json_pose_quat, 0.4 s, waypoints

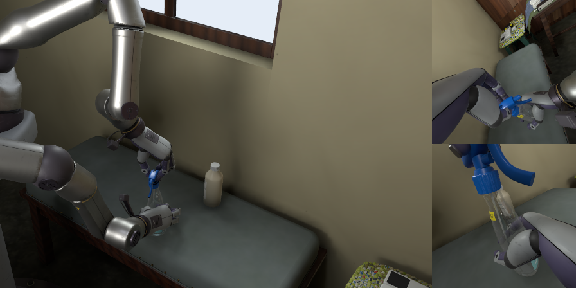R 412 309 52, -48 68 -55, 82 58 0, 39, tips 22 38 136, 24 71 139, 6 116 138, -18 116 134. L 434 268 227, -11 16 -98, -97 -23 7, 14, tips 16 -36 136, 24 -65 139, 6 -67 138, -12 -59 134. Camera 832 -688 989, -19 82 -53, 96 27 7
{"right": {"position": [0.412, 0.309, 0.052], "rotation": [0.421, -0.405, -0.781, -0.220], "gripper": 0.039, "thumb": [0.022, 0.038, 0.136], "index": [0.024, 0.071, 0.139], "middle": [0.006, 0.116, 0.138], "ring": [-0.018, 0.116, 0.134]}, "left": {"position": [0.434, 0.268, 0.227], "rotation": [0.028, -0.779, 0.619, 0.094], "gripper": 0.014, "thumb": [0.016, -0.036, 0.136], "index": [0.024, -0.065, 0.139], "middle": [0.006, -0.067, 0.138], "ring": [-0.012, -0.059, 0.134]}}

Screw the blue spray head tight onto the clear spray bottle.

{"right": {"position": [0.411, 0.309, 0.052], "rotation": [0.421, -0.404, -0.782, -0.220], "gripper": 0.024, "thumb": [0.023, 0.052, 0.133], "index": [0.023, 0.061, 0.137]}, "left": {"position": [0.434, 0.268, 0.224], "gripper": 0.000, "thumb": [0.021, -0.073, 0.118], "index": [0.022, -0.038, 0.126], "middle": [0.005, -0.052, 0.131], "ring": [-0.013, -0.058, 0.134]}}
